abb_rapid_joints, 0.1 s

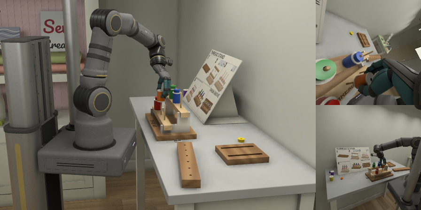R joints -51 9 11 105 -28 96 122, 269 222 140, -16 -12 -98, 53 -85 1, 28, tips 13 18 104, 20 59 105, 6 59 105. Torso joints 496. Base. Camera 424 -1147 465, -12 96 -26, 99 12 0
MoveAbsJ [-51.5,8.6,11.3,105.5,-27.9,95.9,122.0], vmax, fine, tool0;
g_MoveTo 27.9;
Set_thumb [13.0,18.3,104.2];
Set_index [20.2,58.7,105.4];
Set_middle [5.5,58.8,105.2];
Set_torso [495.6];
Set_base [0.0,0.0,0.0];

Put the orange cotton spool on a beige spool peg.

MoveAbsJ [-51.5,9.4,11.3,107.0,-27.9,93.9,123.2], vmax, fine, tool0;
g_MoveTo 13.0;
Set_thumb [13.7,25.8,102.8];
Set_index [19.4,54.0,104.4];
Set_middle [5.5,55.2,104.3];
Set_base [0.1,0.1,0.0];
